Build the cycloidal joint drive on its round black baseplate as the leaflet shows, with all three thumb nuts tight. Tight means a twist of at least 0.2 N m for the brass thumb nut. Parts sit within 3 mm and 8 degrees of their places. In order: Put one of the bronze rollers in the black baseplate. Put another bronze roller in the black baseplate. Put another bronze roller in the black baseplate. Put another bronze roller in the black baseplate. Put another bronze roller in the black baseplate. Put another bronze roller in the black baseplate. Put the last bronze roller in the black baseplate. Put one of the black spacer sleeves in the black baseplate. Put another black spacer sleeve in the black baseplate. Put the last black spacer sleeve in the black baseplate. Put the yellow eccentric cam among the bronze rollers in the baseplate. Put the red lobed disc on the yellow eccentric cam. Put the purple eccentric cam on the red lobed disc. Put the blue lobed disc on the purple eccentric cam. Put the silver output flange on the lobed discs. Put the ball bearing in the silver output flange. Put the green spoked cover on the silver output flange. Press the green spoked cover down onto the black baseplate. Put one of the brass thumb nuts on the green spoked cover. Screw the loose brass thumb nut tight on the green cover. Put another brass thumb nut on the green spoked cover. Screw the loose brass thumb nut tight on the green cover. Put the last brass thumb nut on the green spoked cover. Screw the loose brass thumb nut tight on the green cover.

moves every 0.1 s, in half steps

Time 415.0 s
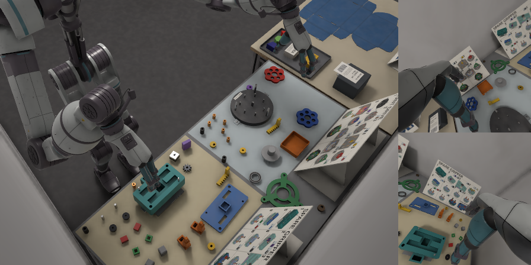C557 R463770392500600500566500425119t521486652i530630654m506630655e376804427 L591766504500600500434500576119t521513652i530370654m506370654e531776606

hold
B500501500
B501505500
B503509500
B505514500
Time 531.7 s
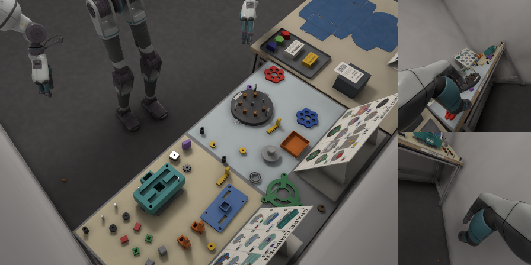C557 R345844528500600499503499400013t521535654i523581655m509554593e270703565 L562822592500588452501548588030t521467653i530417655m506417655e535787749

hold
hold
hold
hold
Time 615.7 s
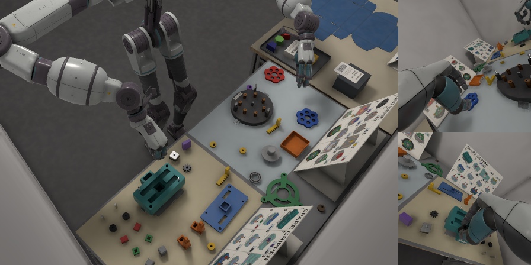C557 R469816432495600492564497424004t521540653i525573655m509555578e346729474 L617822529500588453501547588030t521467653i530417655m506417655e592788687

R582500582501492498500e548560465
R582500582500490500500
R584500581500490500500
R582502582502492501500
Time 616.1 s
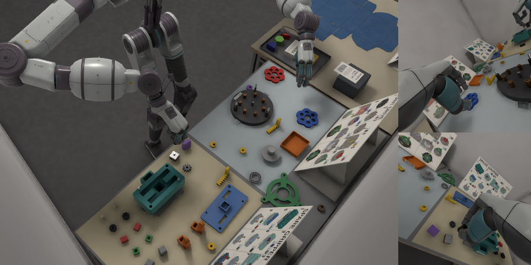C557 R489816451497600492570497428004t523540653i525573655m509555578e357743467 L617822529500588453501547588030t521467653i530417655m506417655e592788687

R582502582502492501500
R582500582500492500500e591578467
R584500584500490500500e598574470
R584500584500490500500e604574475
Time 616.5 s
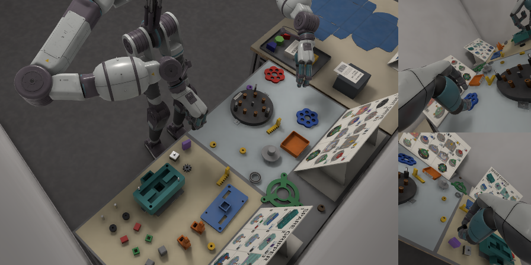C557 R506816468497600492574497433004t523540653i525573655m509555578e375760460 L617822529500588453501547588030t521467653i530417655m506417655e592788687

R582500582500492500500e612574482
R582502582500492500500e618572487
R584500581500492500500t500509498e623568491
R582500582500490500500e623560499
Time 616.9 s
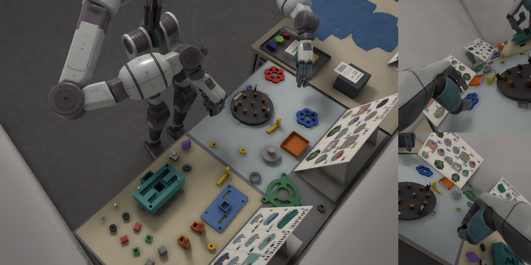C557 R523816485497600492578497437004t523540653i525573655m509555578e399775457 L617822529500588453501547588030t521467653i530417655m506417655e592788687

R582500582499490502500e627556505
R582500582500492500500e627550510
R582502582500492500500e626544517
R582500582500492500500e624538523
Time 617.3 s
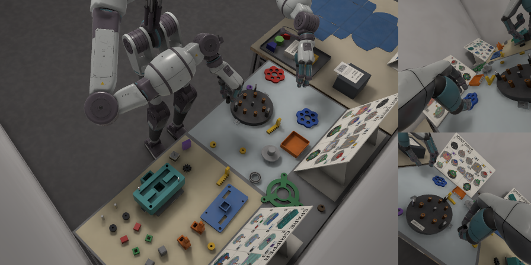C557 R541817503497600492581497442004t522540653i525573655m509555578e426786459 L617822529500588453501547588030t521467653i530417655m506417655e592788687

R582498582500490500500e622532529
R581502584500490500500e618530534
R582502582498492499500e615524537
R578502576500492497500e604518538
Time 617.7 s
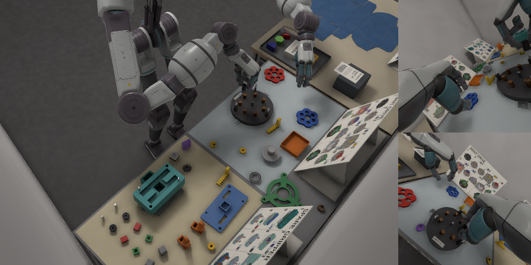C557 R558816520498600491585497447004t522540653i525573655m509555578e451792465 L617822529500588453501547588030t521467653i530417655m506417655e592788687

R570510569501492498500e586516538
R555522556501494498500e561516536
R539528541501496498500
R520530522501496498500
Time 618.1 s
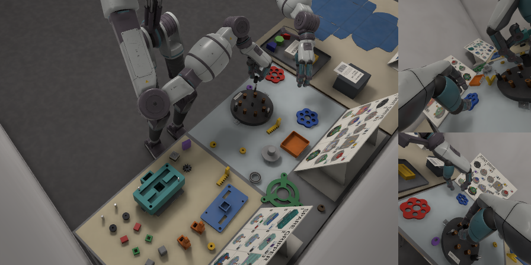C557 R570820532498600491587497451004t522540653i525573655m509555578e466795472 L617822529500588453501547588030t521467653i530417655m506417655e592788687

R508528509
R503516503
hold
hold
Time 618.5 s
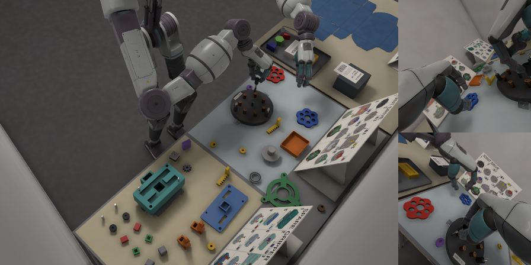C557 R572824533499600492588497452004t522540653i525573655m509555578e466796474 L617822529500588453501547588030t521467653i530417655m506417655e592788687

hold
R501500498
R503502497
R503506497
R501510498
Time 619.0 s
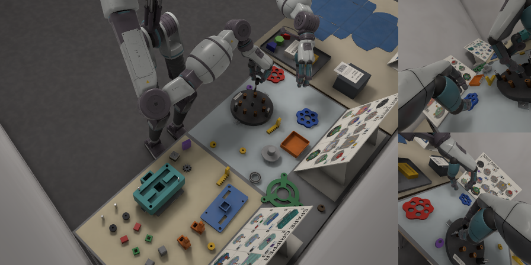C557 R572824533499600492588497452004t522540653i525573655m509555578e465797474 L617822529500588453501547588030t521467653i530417655m506417655e592788687

R500512500
R500512500
hold
hold
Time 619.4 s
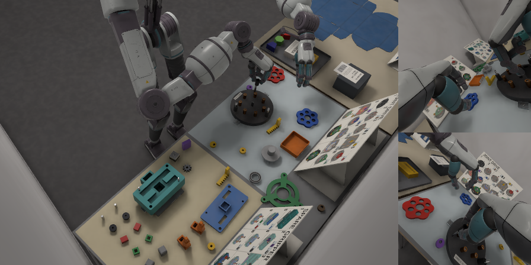C557 R572826533499600492588497452003t521540653i525573655m509555578e465797474 L617822529500588453501547588030t521467653i530417655m506417655e592788687

Rt502509497
hold
hold
R499502502
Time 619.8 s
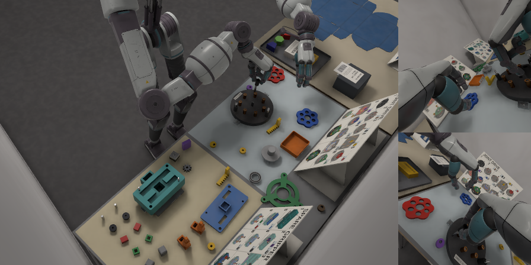C557 R572826533499600492588497452003t522541652i525574655m509555578e465797474 L617822529500588453501547588030t521467653i530417655m506417655e592788687

R500500503
R502500501
R503500497
R501500496
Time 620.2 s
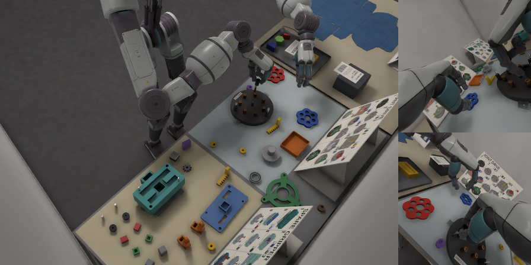C557 R573826533499600492588497452003t522541652i525573655m509555578e465797474 L617822529500588453501547588030t521467653i530417655m506417655e592788687

R498500496
R497500497
R496502499
R496502502
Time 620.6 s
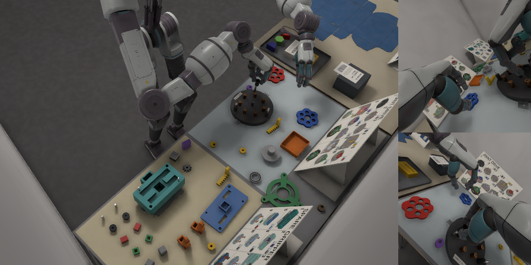C557 R572826532499600492588497452003t522541652i525574655m509555578e464797474 L617822529500588453501547588030t521467653i530417655m506417655e592788687

hold
R499502504
R500502506
R503500503
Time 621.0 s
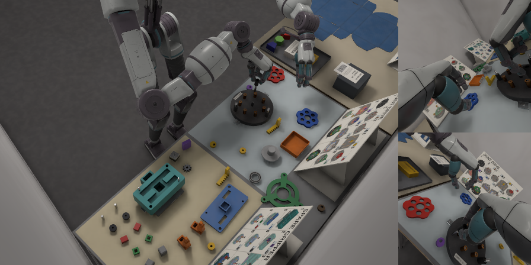C557 R572826533499600492588497452003t522541652i525573655m509555578e465798474 L617822529500588453501547588030t521467653i530417655m506417655e592788687

R503500500
R503502497
R500506497
hold
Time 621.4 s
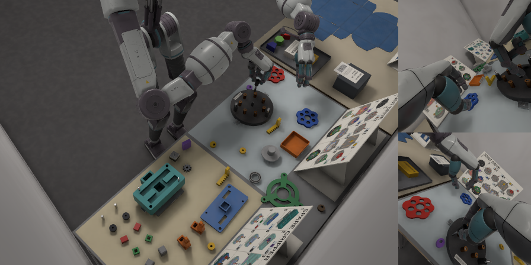C557 R572827533499600492588497452003t522541652i525573655m509555578e465798474 L617822529500588453501547588030t521467653i530417655m506417655e592788687

hold
hold
R500510500e501496496
R500518500e498500499
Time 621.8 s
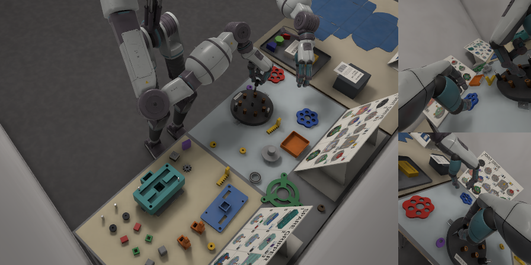C557 R572827533499600492588497452003t522541652i525573655m509555578e464797474 L617822529500588453501547588030t521467653i530417655m506417655e592788687

R500522500
R500522500
R501524498
R501524498
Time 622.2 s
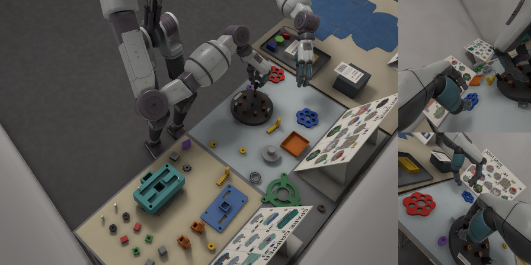C557 R572832533499600492588497452003t522540653i525573655m509555578e463799475 L617822529500588453501547588030t521467653i530417655m506417655e592788687

R501522498
R501522498
R501522498
R500522500
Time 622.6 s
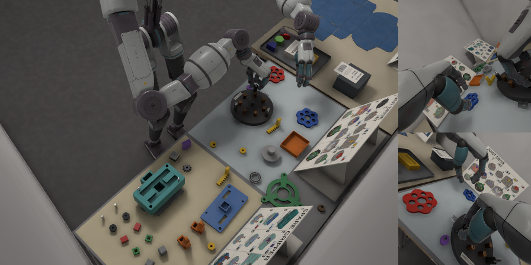C557 R572836533499600492588497452004t522540653i525573655m509555578e461801476 L617822529500588453501547588030t521467653i530417655m506417655e592788687

R500518500
R501512498
R501506498
hold
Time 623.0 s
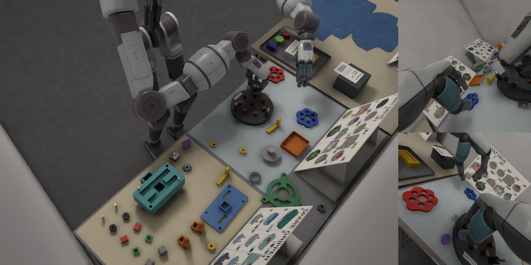C557 R572839533499600492588497452004t522540653i525572655m509555578e460802476 L617822529500588453501547588030t521467653i530417655m506417655e592788687

hold
hold
Rt500505499i500496499
Rt500501500i500500501
Rt500499500i500501500
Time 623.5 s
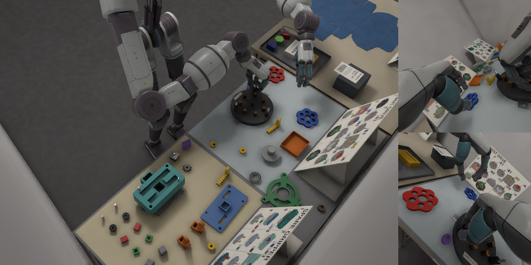C557 R572839533499600492588497452005t522539653i524573655m509555578e460802476 L617822529500588453501547588030t521467653i530417655m506417655e592788687

hold
Rt500499499i500501499
Rt500499500i500502500
Rt500496500i499505500m500500501
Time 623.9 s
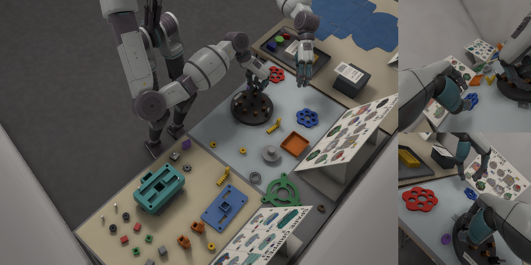C557 R572839533499600492588497452008t522537653i524575655m509555578e460802476 L617822529500588453501547588030t521467653i530417655m506417655e592788687

Rt500493500i499508500m500500502
Rt500495500i499507500m500499508
Rt499499500m500499506
R502492501i499502500m500497507
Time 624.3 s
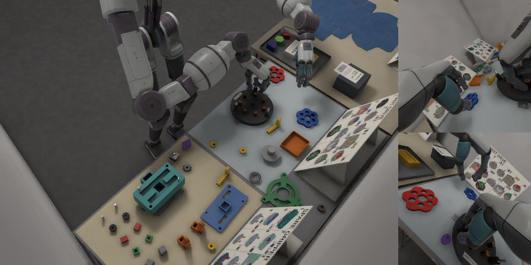C557 R572839533499600492588497452016t522532653i523583655m509554585e460802476 L617822529500588453501547588030t521467653i530417655m506417655e592788687

R502480501m500498505e511488493
R500462500m500499504
R499450502m500500503
R499444502m500501502
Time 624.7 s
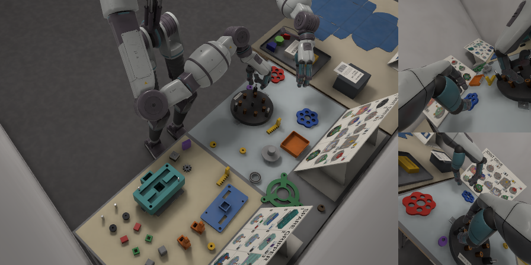C557 R572831533499600492588497452015t521533653i523584655m509552590e463799475 L617822529500588453501547588030t521467653i530417655m506417655e592788687

R500444500m500501502
R501458498e518480491
R500480500m500501502
Rm500501502
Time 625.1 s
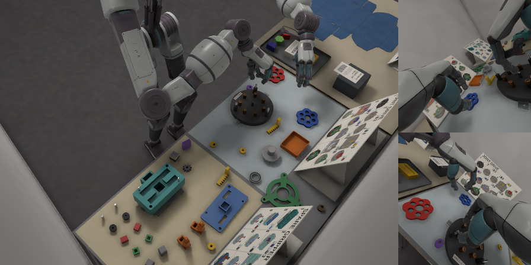C557 R572824533499600492588497452015t521533653i523584655m509553592e466796473 L617822529500588453501547588030t521467653i530417655m506417655e592788687

hold
hold
Rt500499501i500502501
Rt500489502i499513502
Rt500473503i499527502
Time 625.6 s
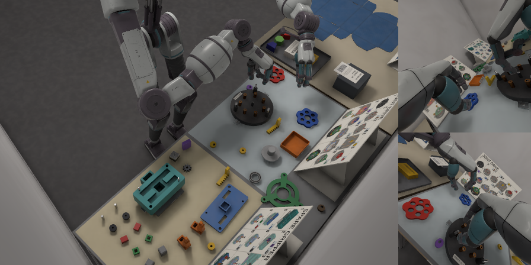C557 R572824533499600492588497452027t521526655i522592656m509554593e466796473 L617822529500588453501547588030t521467653i530417655m506417655e592788687

Rt500464500i499538498
Rt500466496i500530496
Ri500517496
hold
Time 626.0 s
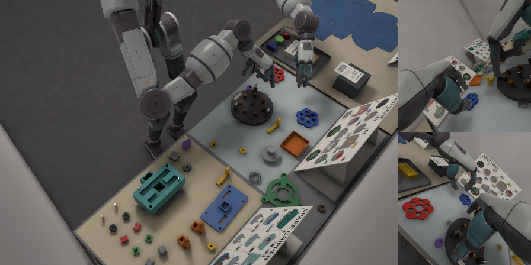C557 R572824533499600492588497452082t521488652i521628653m509554593e466796473 L617822529500588453501547588030t521467653i530417655m506417655e592788687

hold
Ri500501500
hold
R498500499t500507502i500492502
R493500489500502500500t500511502i500489502
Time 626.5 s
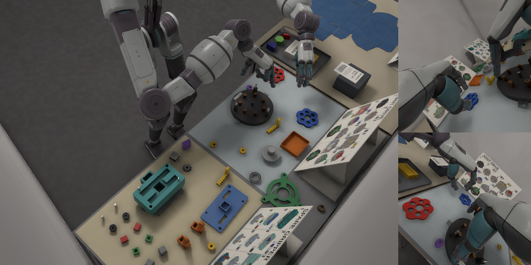C557 R572824533499600492588497452082t521488652i521626654m509554593e466796473 L617822529500588453501547588030t521467653i530417655m506417655e592788687

R484500479500506500500t500513501i500489500
R474500465500508500500t500512500i500494499
R466500456502510501500t500510500i500496498
R460500445503514500500t500510500i500495499e447494476
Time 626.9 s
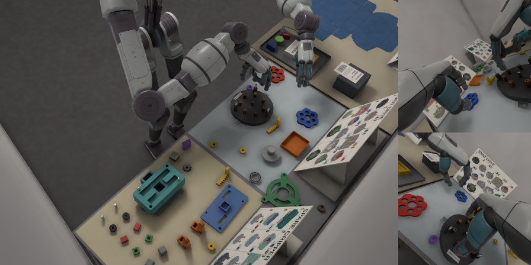C557 R567824526498600492585497448059t521504653i522612655m509554593e459796471 L617822529500588453501547588030t521467653i530417655m506417655e592788687

R453500437501516498500t501509498i500493500e437490473
R448500428501516498500t501510491i500491495e427488472
R444500424503518500500t502511485i501490490e421488476
R441500421502520501500t502510483i502490485e419486479
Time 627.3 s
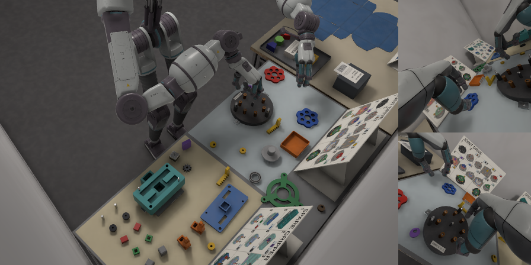C557 R558824514499600494579497439041t522516648i522602652m509554593e444794465 L617822529500588452501548588030t521467653i530417655m506417655e592788687

R441500421500520500500i502491486e419482479
R442500420501520498500t500506494i502491491e417480480
R440502419503520500500t500506498i501497496e416480482
R442498417501520498500t500503499i500498499e418476486
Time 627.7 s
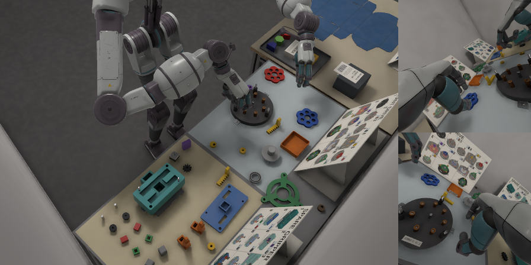C557 R546824498499600496569498428025t524526633i525590636m509554593e426790461 L617822529500588453501547588030t521467653i530417655m506417655e592788687

R440500419500520500500i500497500e418472489
R441508421500518500500e420474493
R441510421501518498500i500499500e420474496
R444522424501520498500t500503500i500498499m500500498e425476499
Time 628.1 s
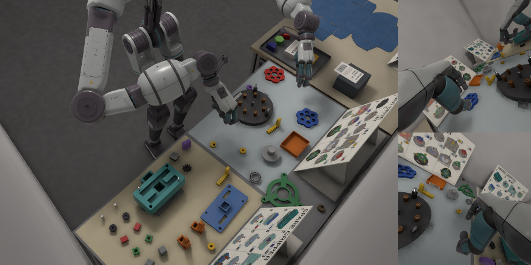C557 R532825479499600497558498418022t524528633i525587635m509554593e409784460 L617822529500588453501547588030t521467653i530417655m506417655e592788687

R447530427501520498500t500502501i500500499m500501500
R455544439501518498500t500501500i500498500m500500499
R463556451501516498500i500501501m500500501
R477560468498514499500
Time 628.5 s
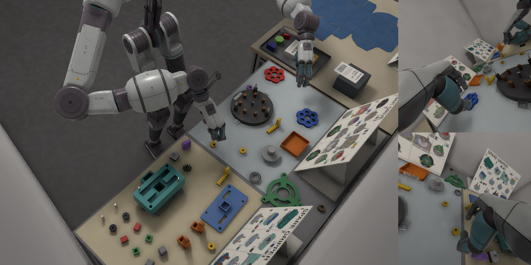C557 R522834466500600499546499411020t524530633i525586635m509554592e397782462 L617822529500588453501547588030t521467653i530417655m506417655e592788687

R489558485498512499500i500501500
R497552495e499514510
R500540500500502500500
R500522500
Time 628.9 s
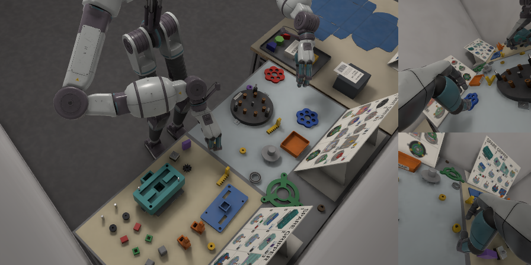C557 R520844463500600498541498409020t524530633i525587635m509554593e395785464 L617822529500588453501547588030t521467653i530417655m506417655e592788687

R499512502
hold
R500500500
R502500501
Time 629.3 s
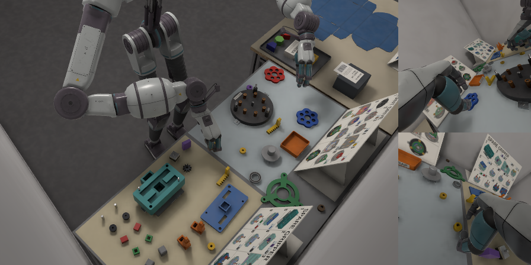C557 R520846463500600498541498409020t524530633i525587635m509554593e395785464 L617822529500588453501547588030t521467653i530417655m506417655e592788687

R507504504
R515510507
R515514507
R510518503
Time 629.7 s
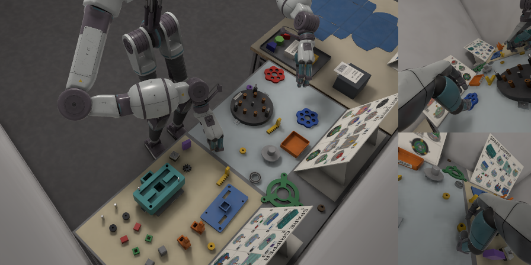C557 R523848465500600498541499409020t524530633i525587635m509554593e398787465 L617822529500588453501547588030t521467653i530417655m506417655e592788687

R506520502
R502522501
R500518500
R500516500
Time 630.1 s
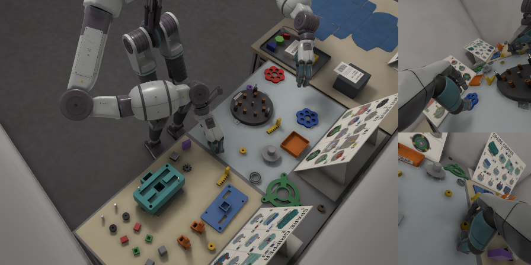C557 R523852465500600498541499409020t524530633i525587635m509554593e398789466 L617822529500588453501547588030t521467653i530417655m506417655e592788687

R500510500
R500508500
hold
hold
Rt500501501i500499501
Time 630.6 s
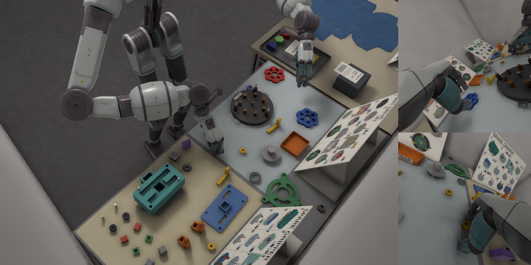C557 R523853465500600498541498409020t524530633i525586634m509554593e398790466 L617822529500588453501547588030t521467653i530417655m506417655e592788687

Rt500504501i500496501
Rt500508500i501493501
Rt500504500i501495500
Rt500502500i501495500
